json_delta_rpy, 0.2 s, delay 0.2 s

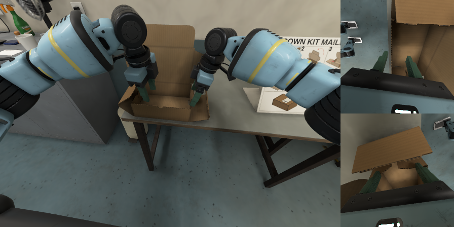R 643 -30 888, 1 24 -97, -100 4 0, 95. L 576 134 934, 14 -8 -99, 97 -18 15, 50. Base. Head 8 47. Camera 221 11 1214, 68 9 -73, 13 -99 0

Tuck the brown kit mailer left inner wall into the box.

{"right": {"grip": 0.86}, "left": {"position": {"x": 8.1, "y": 29.5, "z": 8.9}, "rotation": {"roll": -3.5, "pitch": -8.6, "yaw": -10.9}, "grip": 0.98}}
